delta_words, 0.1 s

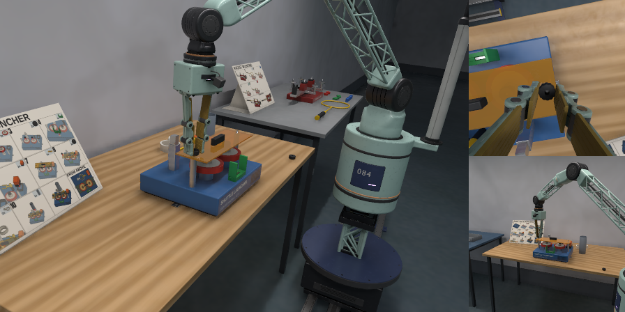R -83 374 1032, -1 100 0, -70 0 -71, 28. Base. Camera 570, 3 36 93, 100 -9 0

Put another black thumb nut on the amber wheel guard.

R right 3 near 1 cw 17 tipright 1 close 28 B500500500
